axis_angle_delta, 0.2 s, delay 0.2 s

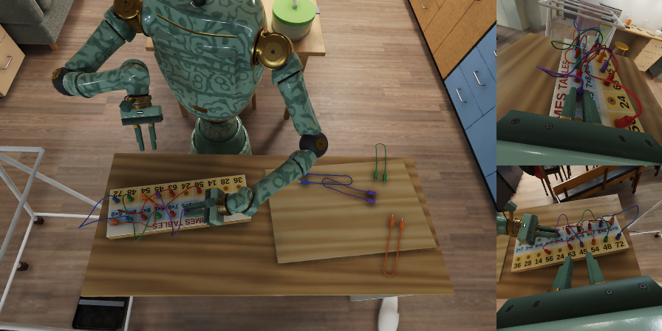R 424 -40 1078, 63 32 -71, 47 -88 1, 25. L 534 128 935, 31 -84 -45, -94 -35 0, 13. Base. Camera 763 375 1849, -45 -12 -89, -33 94 4

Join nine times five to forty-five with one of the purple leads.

right position: 0.3 0.0 -0.1; rotation: -0.20 0.98 -0.04 0.1
left position: 0.1 0.0 -0.2; rotation: 0.88 0.47 0.02 2.1; gripper: 2.5
